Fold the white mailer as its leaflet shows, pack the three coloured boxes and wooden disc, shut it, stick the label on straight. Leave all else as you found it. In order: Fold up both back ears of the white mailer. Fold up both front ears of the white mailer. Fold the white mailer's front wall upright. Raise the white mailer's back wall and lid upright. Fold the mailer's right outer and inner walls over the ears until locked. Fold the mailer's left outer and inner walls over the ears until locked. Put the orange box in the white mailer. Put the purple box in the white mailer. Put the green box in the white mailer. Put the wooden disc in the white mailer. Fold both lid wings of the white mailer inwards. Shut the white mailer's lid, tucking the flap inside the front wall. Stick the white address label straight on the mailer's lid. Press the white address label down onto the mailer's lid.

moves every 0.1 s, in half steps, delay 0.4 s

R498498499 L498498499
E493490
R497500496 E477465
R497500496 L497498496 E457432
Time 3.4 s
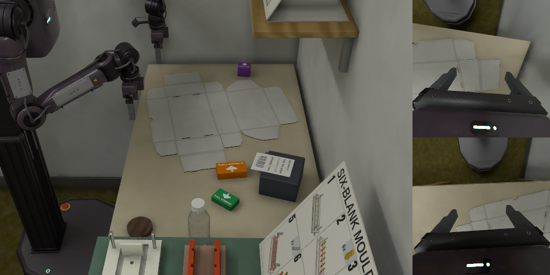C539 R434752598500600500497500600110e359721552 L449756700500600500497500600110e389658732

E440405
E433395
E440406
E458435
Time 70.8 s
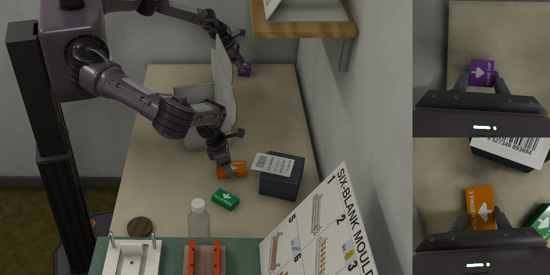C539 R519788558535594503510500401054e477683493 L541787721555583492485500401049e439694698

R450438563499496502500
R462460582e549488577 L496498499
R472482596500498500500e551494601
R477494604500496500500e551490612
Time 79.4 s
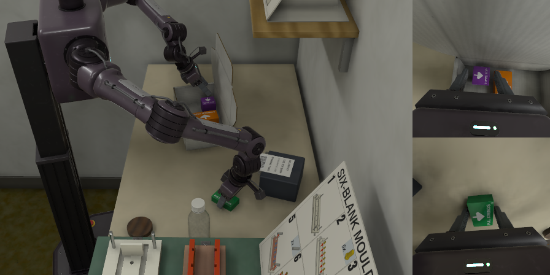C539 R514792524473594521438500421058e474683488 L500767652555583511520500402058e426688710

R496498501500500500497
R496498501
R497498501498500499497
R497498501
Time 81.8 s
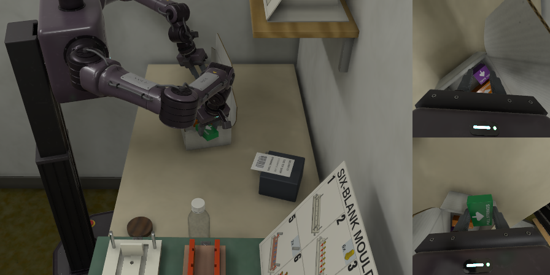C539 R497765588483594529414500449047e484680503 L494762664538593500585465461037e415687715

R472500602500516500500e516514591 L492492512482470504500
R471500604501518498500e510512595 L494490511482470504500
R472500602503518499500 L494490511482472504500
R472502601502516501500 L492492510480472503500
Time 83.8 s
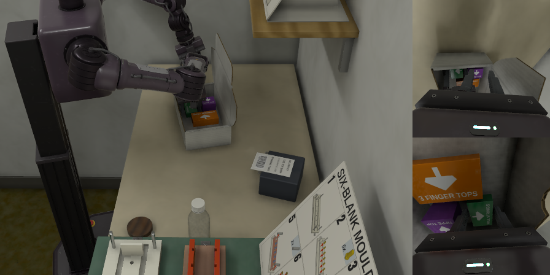C539 R482791649493594533402499480057e485699556 L491758671534593486593470522031e405685718

R499498496 L498498495
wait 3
R499452497
R498408495
R499396480
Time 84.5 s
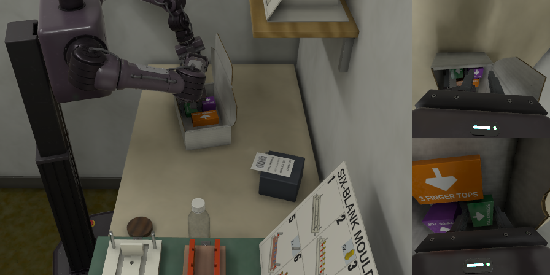C539 R482791649493594533402499480057e485699556 L491758670534593486593469522031e405685718

R496406463e520454462
R498432435e518460443
R498458410
R497478397
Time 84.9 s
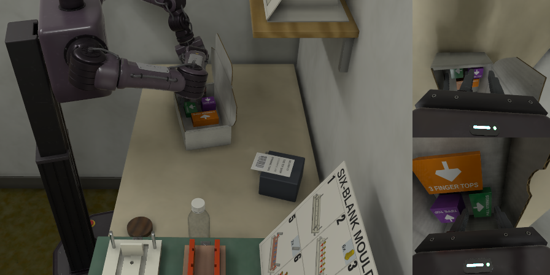C539 R482778648493594534402500480057e488692552 L491759670534593486593470522031e405685718

R496488392
R494492394
R494492394
R495492396e474484401
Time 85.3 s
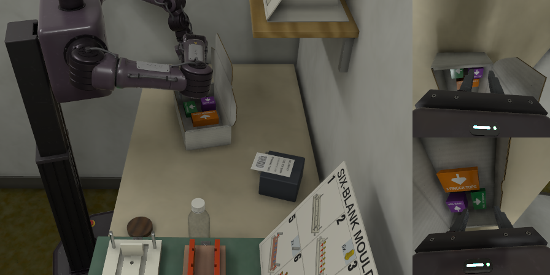C539 R481765630493594534402500480057e491686534 L491759670534593486593470522031e405685718

R495490394
R495490394 L499498497
R497492401
R496496439
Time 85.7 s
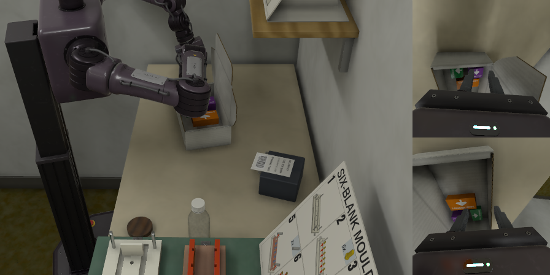C539 R481763607493594534402500480057e487684511 L491758670534593486593470522031e405685718

R497498480
R498500499498500499500
hold
hold
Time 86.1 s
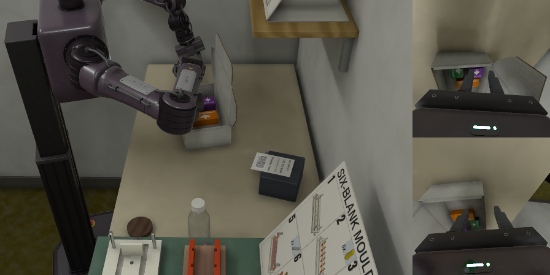C539 R480762587493594534402500480057e477682492 L491758670534593486593469522031e405685718

hold
hold
hold
L496498499
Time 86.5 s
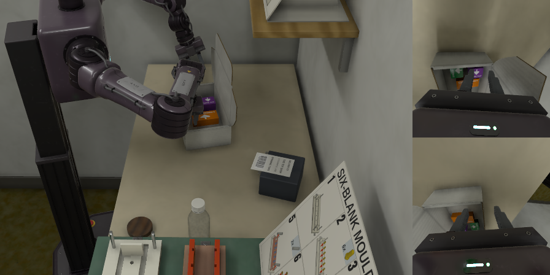C539 R480762588493594533402500480057e477682492 L492759670534593486593470522031e405685718

hold
hold
L499498497
hold
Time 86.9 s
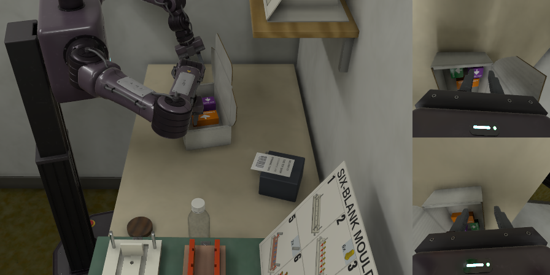C539 R480762587493594533402500480057e477682492 L491758670534593486593469522031e405685718

B496499499
B485496497
B470491494
B457487492
B450485490
B450486490
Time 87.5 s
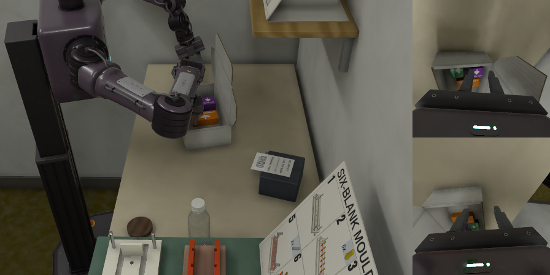C539 R479762587493594533402499481057e475682491 L490759669533593486593470522031e403685717

R502500501 B457488491
B470492494
B486496497
hold
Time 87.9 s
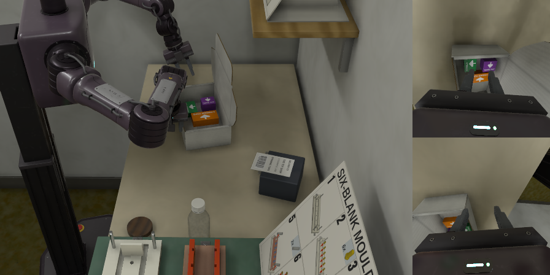C539 R461761574495594533401500483057e453681477 L474758656534593485593469519031e388685706

hold
hold
hold
hold
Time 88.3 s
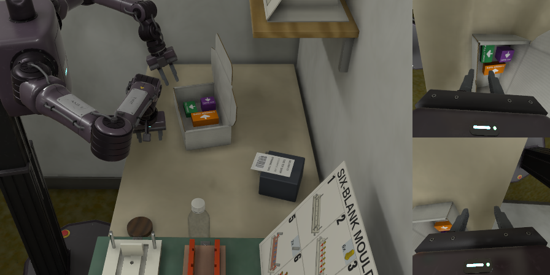C539 R451762567495594534401500485057e445682473 L466758649533593485593469518031e383685701

hold
hold
hold
hold
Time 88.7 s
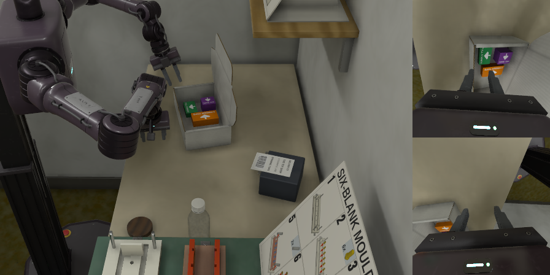C539 R452762568495594533401500485057e445682473 L467758650533593485593469518031e383685702

R494506471495486494540 L516466515504498501500
R489512442492472491540 L534434533507498504500
R490516430490468491540 L541420538509498505500
R490516430490468491540 L541422536509498505500e548460488
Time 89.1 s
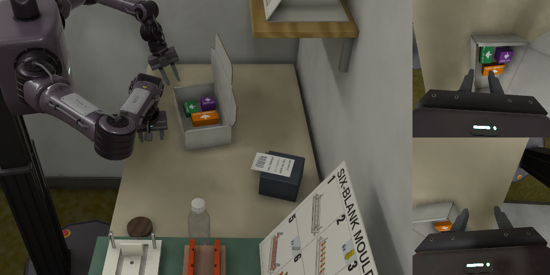C539 R452762568495594533401500485057e445682473 L467758650533593485594470518031e383685702

R492516432489468488540 L543424538508496507500e546444487
R491516434489468488538 L545428543509496505500
R491518434488468490500 L552444548509498505500
R491516434490468491500 L559460554508498507500e551426470
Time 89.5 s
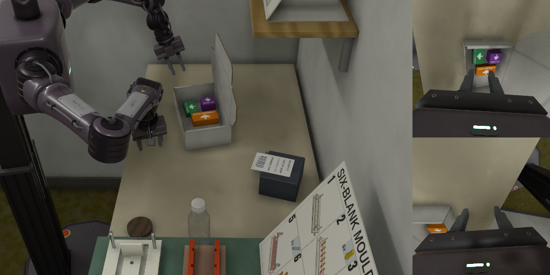C539 R450765554495596526407505463064e439680466 L475743658530595490594472518031e390679700

R491516434491468489500 L563486559509496505500e551414464
R492516432489468488500 L568502565511496504500e556436455
R492514432488468490500 L566520563509496505500e565466447
R493514435490468491500 L562526557508498502500e567488445
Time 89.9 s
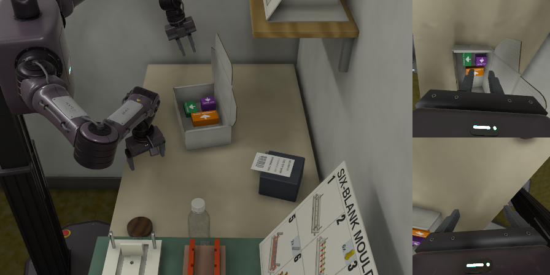C539 R449769540497599517420508441102e432679460 L487732668526597496595476518031e401668695

R492516437490468491500 L537518537506500502500e543502463
R490516436489466488500 Le520504483
R491514434489466488500
R489514434488468490500 L494498498
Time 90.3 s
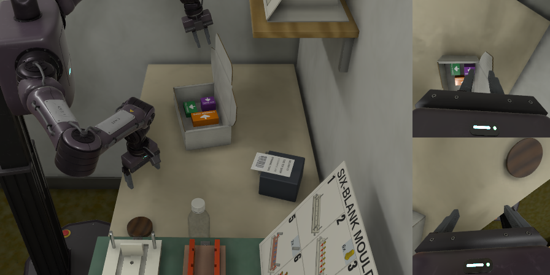C539 R448772525502600509437509423102e422678454 L502734682522597503596477519031e413658685

R492514437490468491500
R495516436491468489500
R495516436489468488500
R493514441490470491500
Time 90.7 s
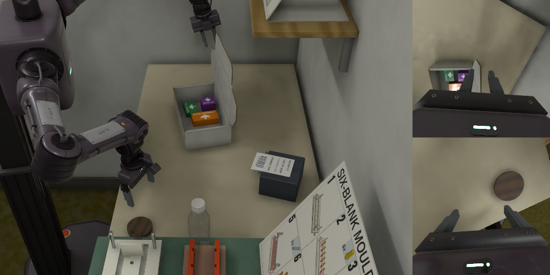C539 R446776513507600503457506410102e410676448 L503735683522597504596478519031e414658684

R495508463494482494500
hold
hold
R499498504500498500500
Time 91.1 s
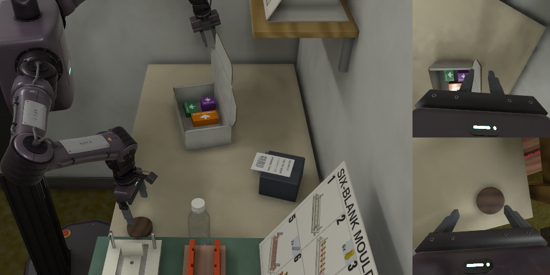C539 R445779499515599498480501402102e397673445 L504735683522597504596478519031e415658684

hold
hold
hold
hold
